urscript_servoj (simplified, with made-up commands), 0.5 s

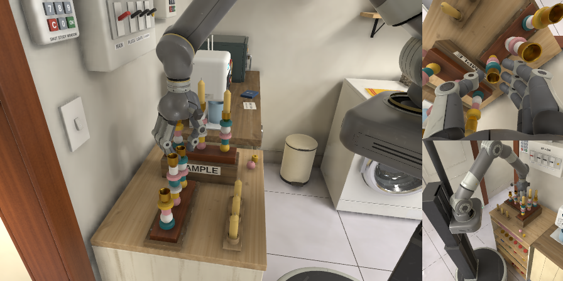R joints -33 41 7 100 -19 47 -50, 504 350 174, 0 0 -100, 16 99 0, 35, tips 0 -30 175, 30 28 178, 0 29 178, -30 28 178. Torso joints 891. Base. Camera -44 728 564, 65 -59 -48, -66 -75 2
servoj([-0.5770, 0.7084, 0.1177, 1.7371, -0.3301, 0.8129, -0.8677])
rq_move(196)
set_thumb([0.000, -0.030, 0.175])
set_index([0.030, 0.028, 0.178])
set_middle([0.000, 0.029, 0.178])
set_ring([-0.030, 0.028, 0.178])
set_torso([0.891])
set_base([0.000, 0.000, 0.0000])

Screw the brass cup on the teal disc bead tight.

servoj([-0.5783, 0.7086, 0.1155, 1.7366, -0.3284, 0.8136, -0.8631])
rq_move(213)
set_thumb([0.000, -0.025, 0.175])
set_index([0.030, 0.025, 0.178])
set_middle([0.000, 0.022, 0.178])
set_ring([-0.030, 0.022, 0.178])
set_base([0.000, 0.000, -0.0001])
